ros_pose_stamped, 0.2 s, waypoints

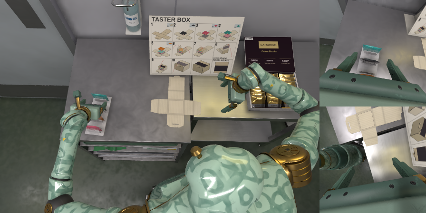R 388 -254 1006, 10 23 -97, 91 -42 0, 110. L 577 281 971, 59 -31 -75, -47 -88 0, 86. Base. Camera 117 144 1934, 33 -13 -93, -35 -94 0
right_pose: {position: {x: 0.3876, y: -0.2538, z: 1.0064}, orientation: {x: -0.836, y: -0.534, z: -0.104, w: 0.069}}
right_gripper: {position: 0.1100}
left_pose: {position: {x: 0.5773, y: 0.2807, z: 0.9712}, orientation: {x: 0.906, y: -0.229, z: 0.345, w: 0.086}}
left_gripper: {position: 0.0860}
base: {forward: 0.0000, left: 0.0000, turn_left: 0.000}

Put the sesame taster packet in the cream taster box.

right_pose: {position: {x: 0.3916, y: -0.2566, z: 0.9690}, orientation: {x: -0.835, y: -0.535, z: -0.107, w: 0.066}}
left_pose: {position: {x: 0.5769, y: 0.2810, z: 0.9712}, orientation: {x: 0.905, y: -0.227, z: 0.350, w: 0.081}}
base: {forward: 0.0000, left: -0.0005, turn_left: 0.001}
